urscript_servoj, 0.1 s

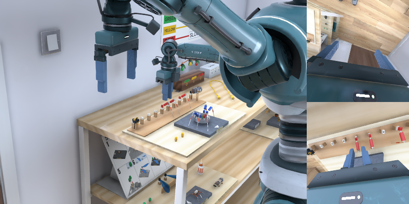R joints 50 41 -48 71 -121 92 26, 534 -344 101, 0 0 -100, -14 -99 0, 22. L joints -29 126 41 119 120 -81 47, 370 265 372, 0 0 -100, 0 100 0, 110. Torso joints 482. Base. Camera -93 944 647, 44 -82 -37, -87 -49 3
servoj([0.8681, 0.7211, -0.8344, 1.2451, -2.1199, 1.6020, 0.4611]) # right
rq_move(205) # right
servoj([-0.4994, 2.2010, 0.7086, 2.0730, 2.1023, -1.4067, 0.8272]) # left
rq_move(0) # left
set_torso([0.482])
set_base([0.000, 0.000, 0.0000])

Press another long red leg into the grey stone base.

servoj([0.8535, 0.7110, -0.8420, 1.2225, -2.1284, 1.5729, 0.4532]) # right
set_base([0.000, 0.000, -0.0001])
